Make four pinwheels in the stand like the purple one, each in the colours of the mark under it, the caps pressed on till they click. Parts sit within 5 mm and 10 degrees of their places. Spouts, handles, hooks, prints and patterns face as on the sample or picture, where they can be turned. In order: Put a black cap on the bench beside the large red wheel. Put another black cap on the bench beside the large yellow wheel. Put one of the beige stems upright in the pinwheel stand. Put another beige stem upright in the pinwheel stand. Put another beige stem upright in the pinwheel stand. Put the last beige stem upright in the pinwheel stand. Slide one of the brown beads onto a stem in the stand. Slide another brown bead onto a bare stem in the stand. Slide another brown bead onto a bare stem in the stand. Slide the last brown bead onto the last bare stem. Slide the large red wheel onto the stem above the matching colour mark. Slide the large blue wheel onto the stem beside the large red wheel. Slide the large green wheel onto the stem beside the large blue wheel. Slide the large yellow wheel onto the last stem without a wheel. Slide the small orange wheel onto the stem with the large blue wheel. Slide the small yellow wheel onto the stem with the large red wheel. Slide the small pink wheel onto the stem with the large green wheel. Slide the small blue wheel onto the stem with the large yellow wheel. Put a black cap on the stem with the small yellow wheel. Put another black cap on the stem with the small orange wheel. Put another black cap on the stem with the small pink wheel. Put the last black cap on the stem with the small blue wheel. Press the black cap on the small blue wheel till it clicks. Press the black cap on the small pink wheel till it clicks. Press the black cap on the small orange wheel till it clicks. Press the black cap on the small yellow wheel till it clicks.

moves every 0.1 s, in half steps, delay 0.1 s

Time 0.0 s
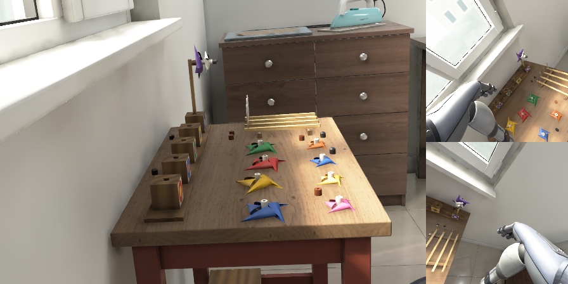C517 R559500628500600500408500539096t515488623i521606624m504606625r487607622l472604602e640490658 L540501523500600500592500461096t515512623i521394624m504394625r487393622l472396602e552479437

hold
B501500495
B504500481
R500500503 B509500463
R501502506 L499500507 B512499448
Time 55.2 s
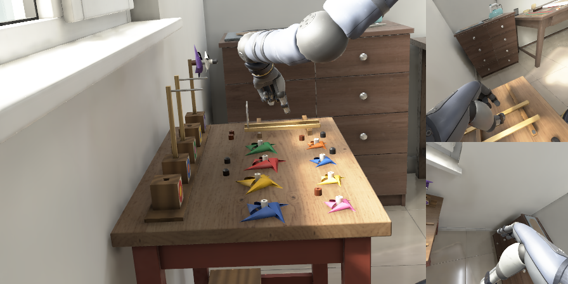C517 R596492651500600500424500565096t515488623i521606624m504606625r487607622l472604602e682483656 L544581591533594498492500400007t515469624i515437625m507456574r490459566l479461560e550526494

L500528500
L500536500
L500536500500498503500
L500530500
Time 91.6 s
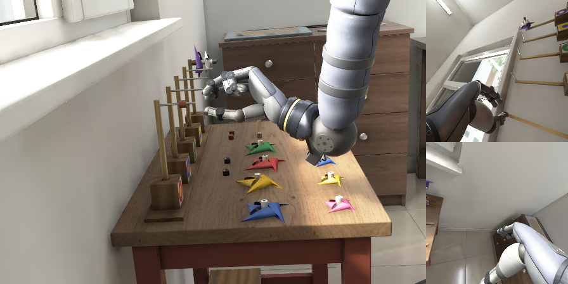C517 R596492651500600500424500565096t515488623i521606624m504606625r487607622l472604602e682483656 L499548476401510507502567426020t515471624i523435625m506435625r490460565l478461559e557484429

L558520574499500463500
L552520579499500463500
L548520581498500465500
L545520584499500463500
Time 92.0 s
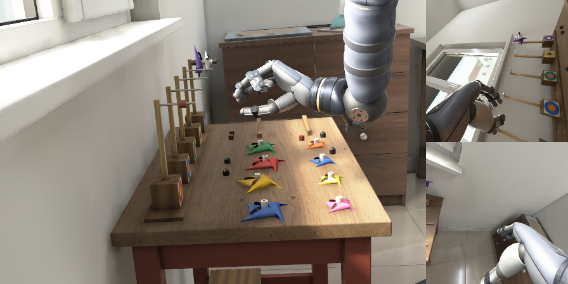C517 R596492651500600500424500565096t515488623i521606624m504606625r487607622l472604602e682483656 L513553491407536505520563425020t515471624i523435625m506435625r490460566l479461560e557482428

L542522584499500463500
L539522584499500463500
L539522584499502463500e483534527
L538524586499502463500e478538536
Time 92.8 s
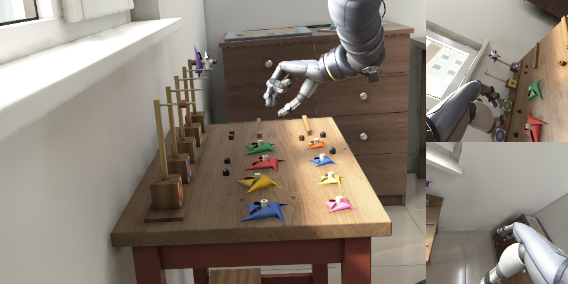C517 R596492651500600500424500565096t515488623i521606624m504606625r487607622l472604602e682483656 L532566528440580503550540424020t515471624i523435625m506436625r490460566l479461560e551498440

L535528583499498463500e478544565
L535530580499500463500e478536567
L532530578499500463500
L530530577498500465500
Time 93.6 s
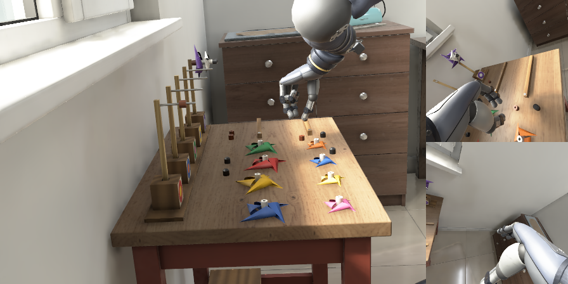C517 R596492651500600500424500565096t515488623i521606624m504606625r487607622l472604602e682483656 L548579561487599500564508424020t515471624i523435625m506436625r490460566l479461560e544514468

L502516507500500490500
L500506500501500496500
hold
hold
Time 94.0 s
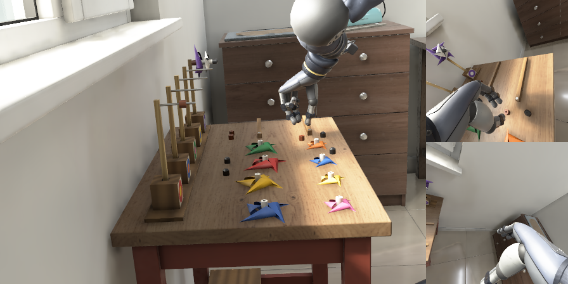C517 R596492651500600500424500565096t515488623i521606624m504606625r487607622l472604602e682483656 L550583565500600500565500424020t515471624i523435625m506436625r490460566l479461560e544515470

hold
L500514500e499500504
L501528498
L501536498
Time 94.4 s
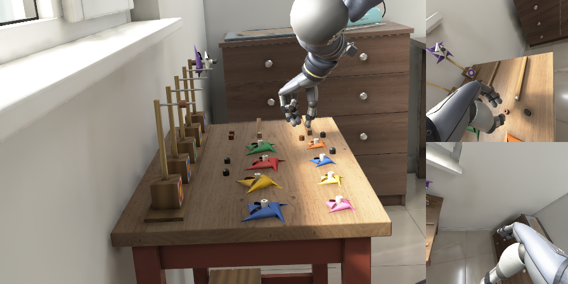C517 R596492651500600500424500565096t515488623i521606624m504606625r487607622l472604602e682483656 L550585565500600500565500424020t515471624i523435625m506436625r490460566l479461560e544515471

L501536498
L500530500
L500522500
L500512500
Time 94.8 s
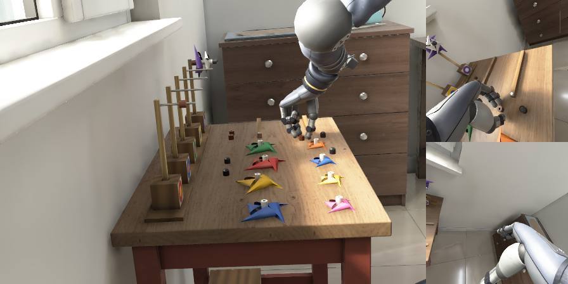C517 R596492651500600500424500565096t515488623i521606624m504606625r487607622l472604602e682483656 L550593565500600500565500424020t515471624i523435625m506436625r490460566l479461560e546518471

hold
L498500499500498500500i500499500
Lt501495499i500501500m500502499r500500499l500499499
Lm500503499r500500497l500500497
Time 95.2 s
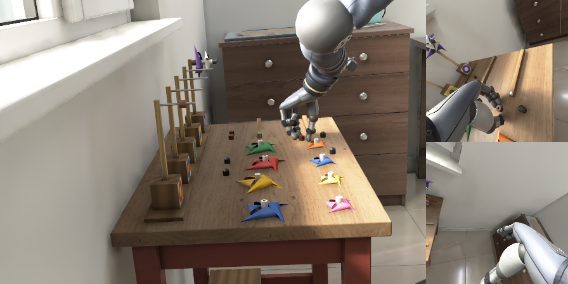C517 R596492651500600500424500565096t515488623i521606624m504606625r487607622l472604602e682483656 L550593565500600500565500424020t515471624i523435625m506436625r490460566l479461560e546519472

Li500502500l501500497
Lt500497500r500500497l501500497
Lt499501501i500502500m500501501r500500503l500500502
Lt499500501i500504500m500503501l500500503
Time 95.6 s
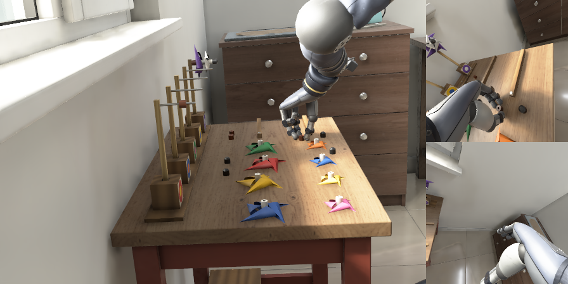C517 R596492651500600500424500565096t515488623i521606624m504606625r487607622l472604602e682483656 L550593565500600500565500424013t516466623i523437625m506438624r490460562l479461556e546519472

Lt499498501
Li500504500m500505500
Lt500496500i500504500m500505500
L500502500t500494500i500504500m500505500
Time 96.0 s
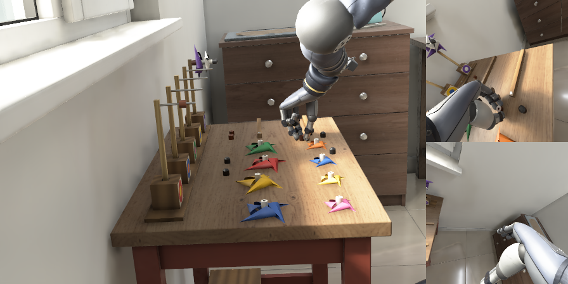C517 R596492651500600500424500565096t515488623i521606624m504606625r487607622l472604602e682483656 L550593565500600500565500424009t515465625i523441625m506442625r490460566l479461559e546519472

Lt500499500i500504500m500500499
Lt500496499i500501500m500502499
Lt501493497i499501499m500503498r500500497l500500498
hold
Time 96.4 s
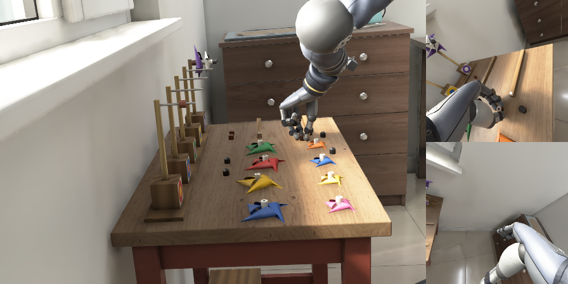C517 R596492651500600500424500565096t515488623i521606624m504606625r487607622l472604602e682483656 L550593565500600500565500424007t515465625i524443626m506443625r490460566l479461559e546519472

Lt501492498i499503499m500504499r500500497l501500497
Lt500493498r500500497
Lr500500497l501499498
hold
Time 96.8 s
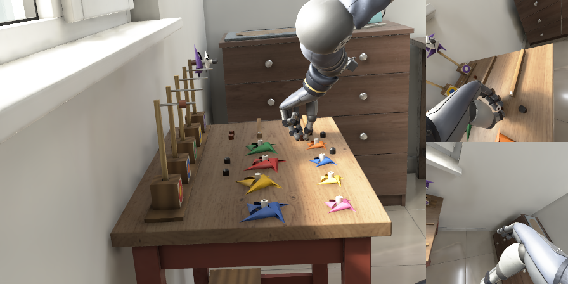C517 R596492651500600500424500565096t515488623i521606624m504606625r487607622l472604602e682483656 L550593565500600500565500424005t515464624i523443625m507444626r490460562l479461556e546519472

Lr500499498l500499498
L501490498501502506500
L501470498499502514500
L498454490498504524500
L488448477496506533500
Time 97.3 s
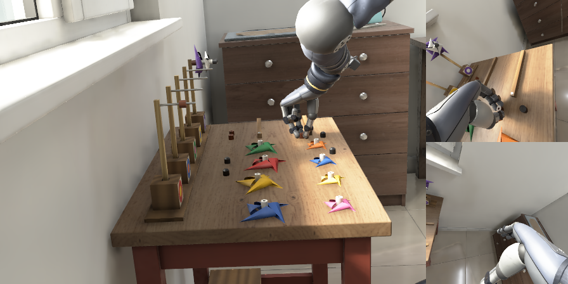C517 R596492651500600500424500565096t515488623i521606624m504606625r487607622l472604602e682483656 L550590565495600500565503424005t515464624i523443626m507444626r490459560l479460554e546519471

L479450462496506536500e493478474
L474452453497506539500e494474466
L470456449497506539500
L466460446495506537500
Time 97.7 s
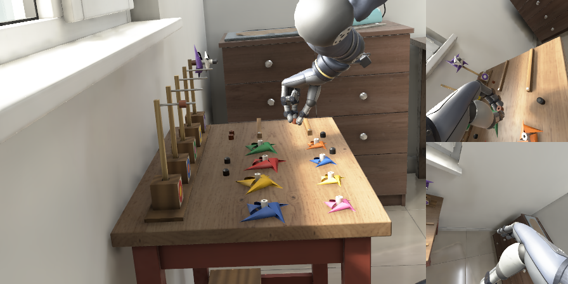C517 R596492651500600500424500565096t515488623i521606624m504606625r487607622l472604602e682483656 L545579557468595498558518421005t515464624i523443626m507444626r490459560l479460554e545514466

L465464442496506536500
L463466438498506537500
L461466437497506539500
L460468436497506539500
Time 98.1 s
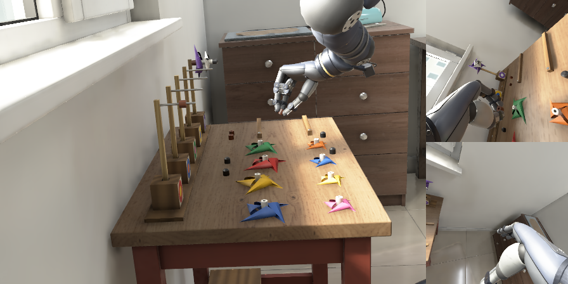C517 R596492651500600500424500565096t515488623i521606624m504606625r487607622l472604602e682483656 L536570545443582498548531418005t515464624i523443626m507444626r490459560l479460554e547508454

L460470436497506539500e510460454
L458470434497506539500
L457468436497504539500
L457470436495504537500
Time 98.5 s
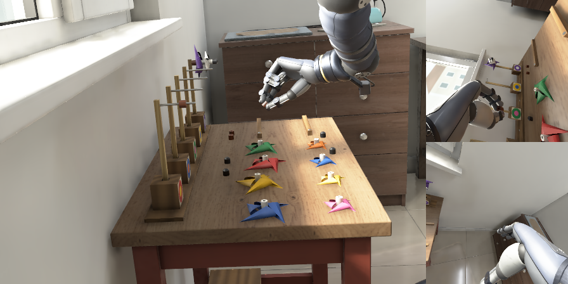C517 R596492651500600500424500565096t515488623i521606624m504606625r487607622l472604602e682483656 L527563532424565500535540415005t515464624i523443626m507444626r490459560l479460554e549500444

L454472436495506537500
L454472436497506539500
L454472439498506537500
L452474442498506537500
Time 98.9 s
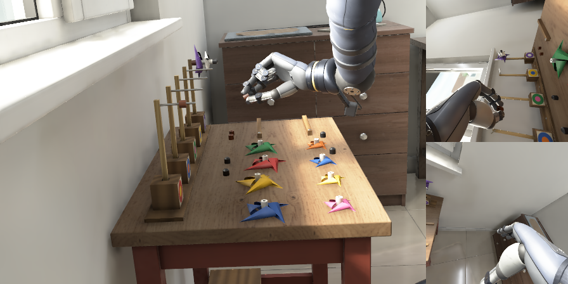C517 R596492651500600500424500565096t515488623i521606624m504606625r487607622l472604602e682483656 L515555516407537502516546413005t515464624i523443626m507444626r490459560l479460554e552492436

L450476448497506539500
L450482456496506536500
L456488472497504529500t499494499m499505498r500499499
L465496489498502519500
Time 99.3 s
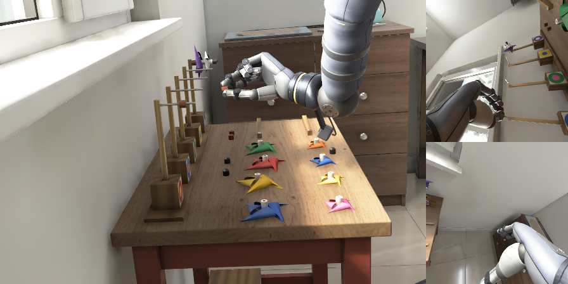C517 R596492651500600500424500565096t515488623i521606624m504606625r487607622l472604602e682483656 L504548505401510507499546411005t515464624i523443626m507444626r490459560l479460554e554488433

L477500499498500512500
hold
Li500502499m500503499
Lt500494498
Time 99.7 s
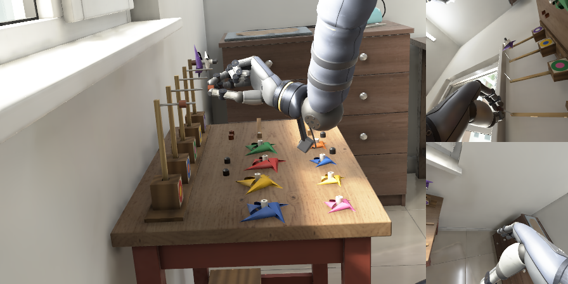C517 R596492651500600500424500565096t515488623i521606624m504606625r487607622l472604602e682483656 L499548504400500508493545411005t515464625i523443625m506445626r490458559l479460554e553490434

Lr500500501
L500500500
L497500500l500500501
L492500501502500501500
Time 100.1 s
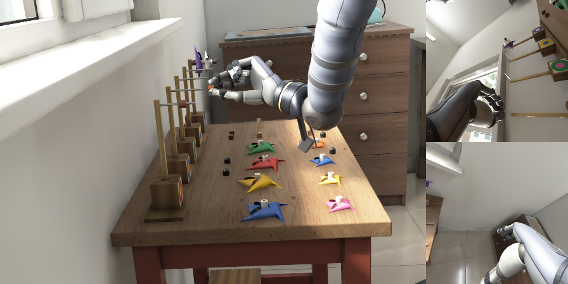C517 R596492651500600500424500565096t515488623i521606624m504606625r487607622l472604602e682483656 L499548504400500507493545411005t515464625i524443625m506444626r490458560l479460554e553490434

L485498503502498501500
L482498503
L480500502
L476500501
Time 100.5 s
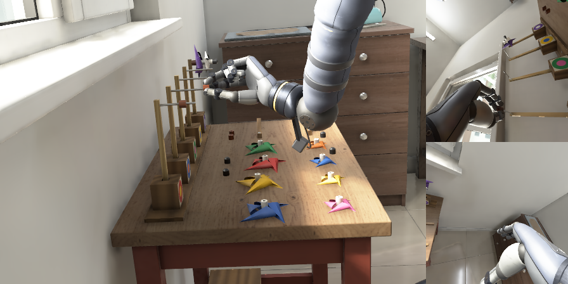C517 R596492651500600500424500565096t515488623i521606624m504606625r487607622l472604602e682483656 L497547504400499507494545411005t515464625i524443625m506444626r490458560l478460555e553491435

L472500503
L475500502
L480500502
L490500500
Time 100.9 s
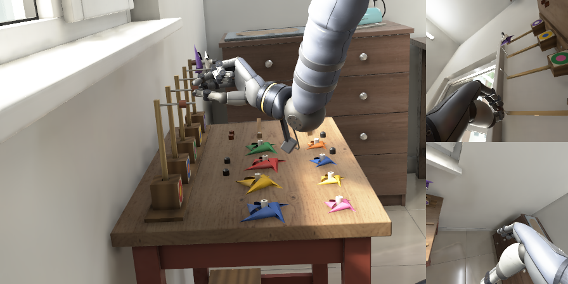C517 R596492651500600500424500565096t515488623i521606624m504606625r487607622l472604602e682483656 L490547505400499506494546411005t515464625i524443625m506444626r490458560l478460555e552492436

hold
hold
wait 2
Lt500496499
Lt500499500i500501500m500501500
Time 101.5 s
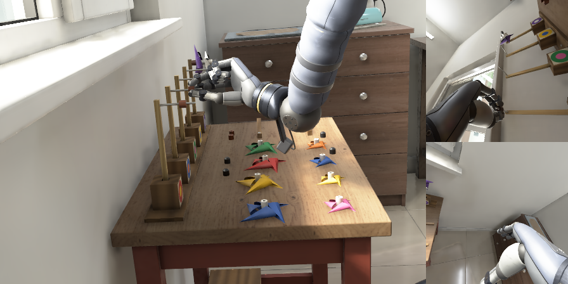C517 R596492651500600500424500565096t515488623i521606624m504606625r487607622l472604602e682483656 L489547505400500507494545411005t515464625i524443625m506444626r490458560l478460555e552492436

Lt500501500i500499500m500499500
Lt500502500i500498500m500498500
Lt500503500i500496500m500496500
Lt500504500i500495500m500495500
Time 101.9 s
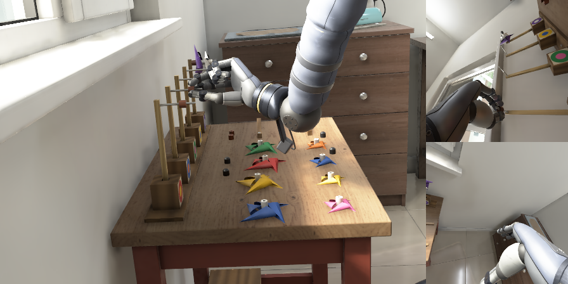C517 R596492651500600500424500565096t515488623i521606624m504606625r487607622l472604602e682483656 L489548505400500507494545411008t515466625i524442625m506443626r490458560l478460555e552492436

Lt500505499i500494500m500493499r500500502l500500502
Li500497500r500502503l500501503
Lr500502503
Lr500501503l501501503
